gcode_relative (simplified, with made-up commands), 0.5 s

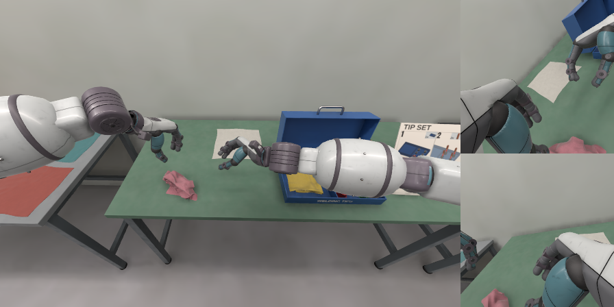R 664 28 165, 1 76 -64, 100 -1 1, 45, tips 21 25 153, 30 91 155, 6 91 154. L 651 216 217, 1 1 -100, -90 44 -1, 42, tips 21 -26 153, 30 -89 154, 6 -89 154. Base. Head 0 44. Camera 198 0 646, 72 0 -69, 0 -100 0

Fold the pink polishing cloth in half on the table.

T1 G91 G1 X-0.1 Y-14.1 Z3.2 A0.0 B0.0 C0.0 S45.4
T2 G91 G1 X-18.5 Y-13.5 Z-76.7 A-0.1 B0.0 C-10.7 S42.4
